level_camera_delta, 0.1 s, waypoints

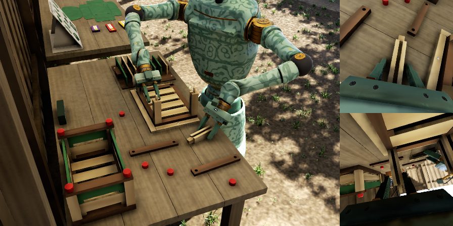R -69 753 1147, 29 53 -80, 94 -1 34, 33. L 147 859 1047, -52 76 -39, -60 0 80, 54. Base. Camera 869, 0 59 81, 100 0 0

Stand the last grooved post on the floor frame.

R480480530509506503500 L500500500501501499466 B500500500
